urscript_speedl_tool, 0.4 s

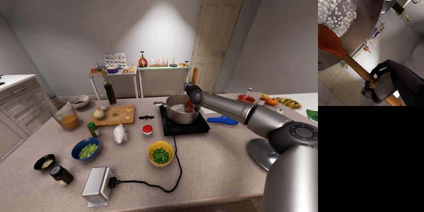R 209 284 597, 65 18 74, -75 1 66, 7, tips 15 25 90, 15 52 91, 5 38 53, -8 37 47. Base. Head -6 35. Camera 1465, 0 58 81, 100 0 0

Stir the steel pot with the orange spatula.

speedl(in_tool([0.014, 0.031, -0.074, 0.00, 0.00, 0.00]), a=5)
rq_move(255)
set_thumb([0.000, 0.000, 0.000])
set_index([0.000, 0.000, 0.000])
set_middle([0.000, 0.000, 0.000])
set_ring([0.000, 0.000, 0.000])
set_base([0.000, 0.000, 0.000])
set_head([0.00, 0.00])
